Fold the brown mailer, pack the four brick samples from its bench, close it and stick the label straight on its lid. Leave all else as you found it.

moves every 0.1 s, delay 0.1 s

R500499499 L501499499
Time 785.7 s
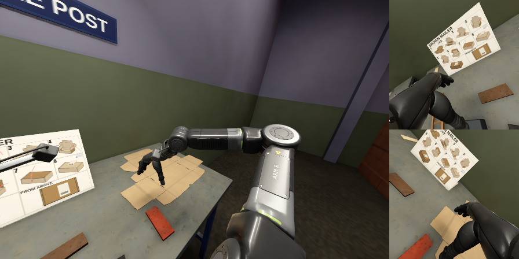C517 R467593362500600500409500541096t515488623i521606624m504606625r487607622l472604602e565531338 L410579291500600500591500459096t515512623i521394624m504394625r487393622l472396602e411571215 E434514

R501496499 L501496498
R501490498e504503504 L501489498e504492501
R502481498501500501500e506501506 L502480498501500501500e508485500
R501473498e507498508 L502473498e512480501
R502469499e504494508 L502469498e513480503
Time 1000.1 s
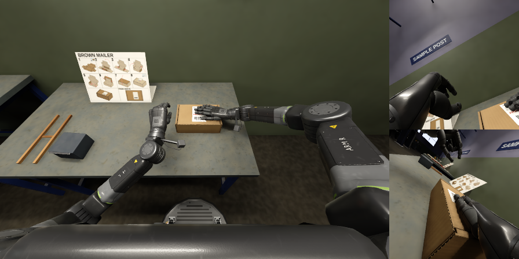C554 R519649372458589516416455531030t555604574i527644596m505654600r482646596l460623585e589571305 L469608356514550586509586449009t515471624i515436625m507456574r490459566l479461559e408624251 E500552

R501502498
R500494496
R501486491m500498503r500498502l501499501
R501485481
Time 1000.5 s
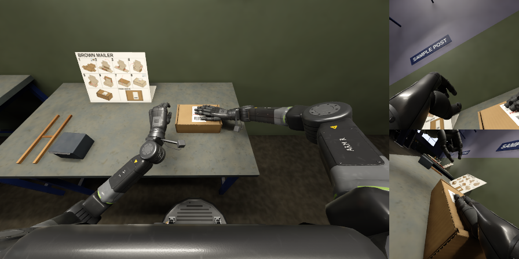C554 R520647370458590516416456531029t555604574i527643597m504653602r482645597l460623585e591569305 L469608356514550586509585449009t515471624i515436625m507456574r490459566l479461559e408624250 E500552

R501491471m500500501
R500498467m500501499r500501500
R500502470
R500507481
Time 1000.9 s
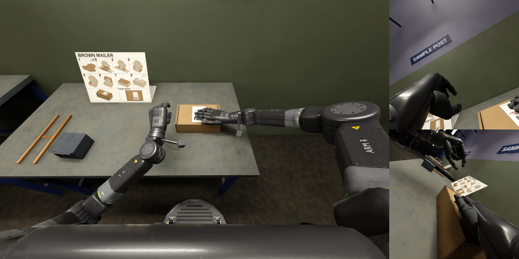C554 R520646360459590516416456531029t555604574i527643597m504653602r482645597l461623585e599567300 L469608356514550586509586449009t515471624i515436625m507456574r490459566l479461559e408624251 E500552

R500511492
R500512498
R499510500
Rr500497503
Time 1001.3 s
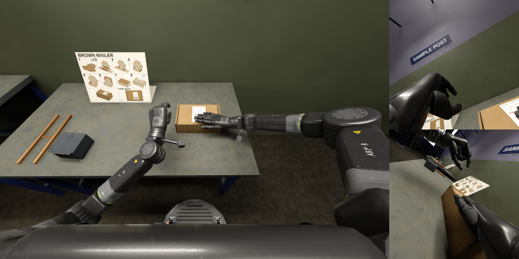C554 R520650358458589516416455531030t555604574i527644596m504655601r482646597l461623585e600570299 L469608356514550586509585449009t515471624i515436625m507456574r490459566l479461559e408624251 E500552

R500502499r500497503l499500500
R501493498r500498502
R505485496m500498502r500499500
R513486491
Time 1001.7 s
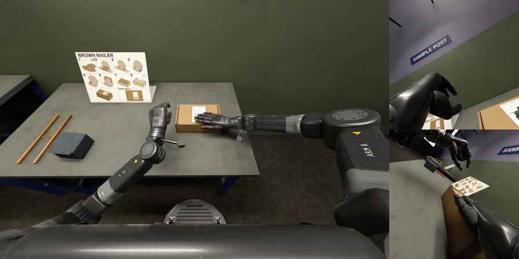C554 R521648357458590516416456531029t555604574i527643597m504654602r482644598l460623585e601568298 L469608356514550586509585449009t515471624i515436625m507456574r490459566l479461559e408624250 E500552

R520494486r500501499
R517505487m500501499
R508510494m500501499
R500511498
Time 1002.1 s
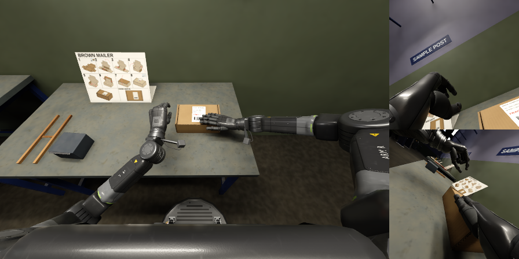C554 R526648353459590516416456531029t555604574i527643597m504654602r482645597l460623585e605567295 L469608356514550586509586449009t515471624i515436625m507456574r490459566l479461559e407624251 E500552

R499509500
R499505500
R499502499m500499501r500499501
R499493499
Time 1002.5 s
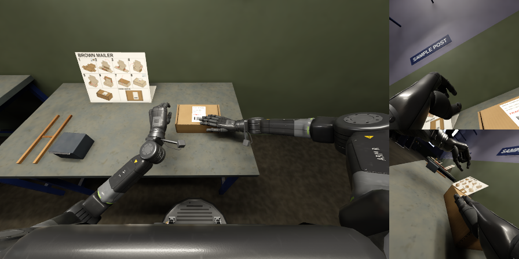C554 R526650354458589516416455531030t555604574i526644595m505655600r482646596l460623585e605570295 L469608356514550586509586449009t515471624i515436625m507456574r490459566l479461559e408624251 E500552

R501483499m500498502r500498502
R507473500i501499502
R513470500i500500501
R511479499m500501500r500501499
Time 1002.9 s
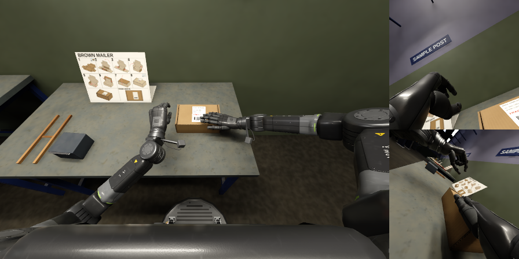C554 R529642353459590516416456531029t555604574i527644597m504653602r482644598l460623585e608563294 L469608356514550586509586449009t515471624i515436625m507456574r490459566l479461559e408624251 E500552

Ri500500499
R500498499
Ri500500499
Ri500499500
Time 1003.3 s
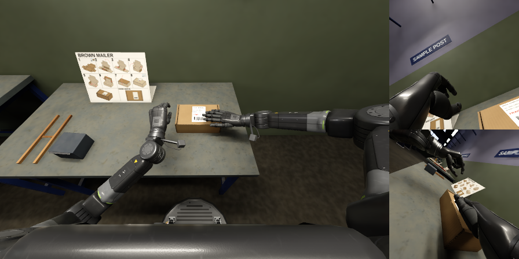C554 R530640353459590515416456531028t555604574i526641600m504654602r482645597l460623585e609561293 L469608356514550586509586449009t515471624i515436625m507456574r490459566l479461559e408624251 E500552

Ri500499500
R502498499i500503496 L499499499t500503500i499496500
R517491496e508489494 L497497497t500509500i499491500
R533483493 L495495495t500514500i500486500
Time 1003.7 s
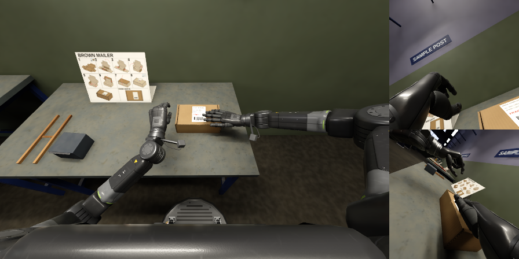C554 R530639353459590515416456531027t555604574i526639602m504654602r482645597l460623585e609561293 L469608356514550586509586449012t515472624i515434625m507456574r490459566l479461559e408624251 E500552

R544478491 L496495495t500517500i500483500
R546478489e525486473 Lt500513500i500487500
R546478489e526490468
R543479491e523495469
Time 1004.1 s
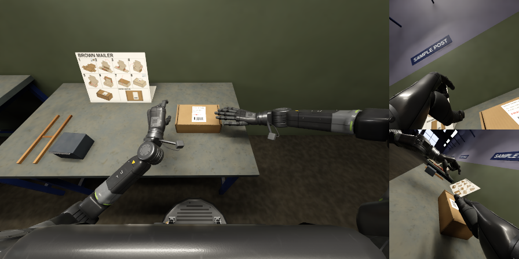C554 R549631349459590516416456531028t555604574i526640601m504654602r482645597l460623585e620553283 L468607355514550586509586449040t515491624i515415625m507456574r490459566l479461559e406623250 E500552

R528486494e514497480
R512493497
hold
L498499500
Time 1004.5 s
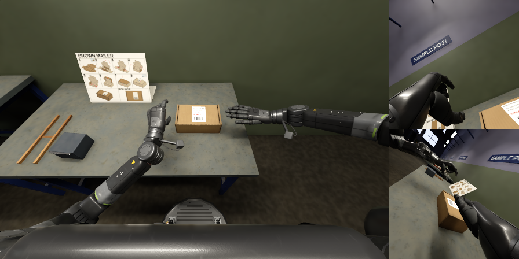C554 R557627348459590516416456531028t555604574i526640601m504654602r482645597l460623585e623552277 L468607355514550586509586449041t515491624i515415625m507456574r490459566l479461559e406623250 E500552

hold
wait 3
L498500499
hold
hold
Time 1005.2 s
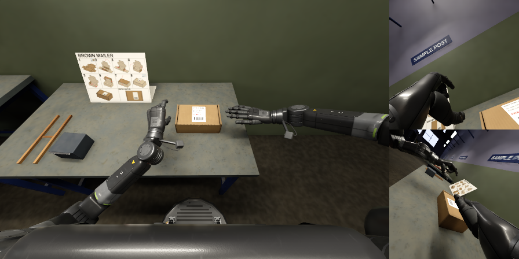C554 R557627348459590515416456531028t555604574i526640601m504654602r482645597l460623585e623552277 L468607355514550586509586449041t515491624i515415625m507456574r490459566l479461559e406623250 E500552

hold
hold
hold
R499499500
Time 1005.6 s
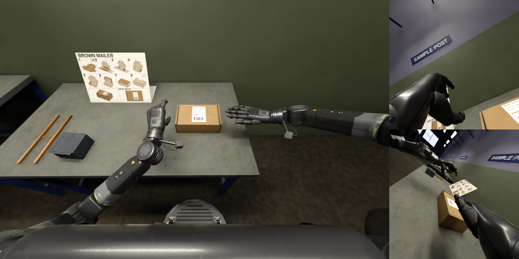C554 R556627348459590515416456531028t555604574i526640601m504654602r482645597l460623585e623552278 L468607355514550586509586449041t515491624i515415625m507456574r490459566l479461559e406623250 E500552

hold
hold
hold
hold
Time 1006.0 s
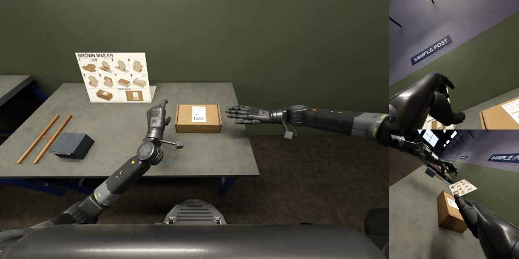C554 R556627348459590515416456531028t555604574i526640601m504654602r482645597l460623585e623552278 L468607355514550586509586449041t515491624i515415625m507456574r490459566l479461559e406623250 E500552

done
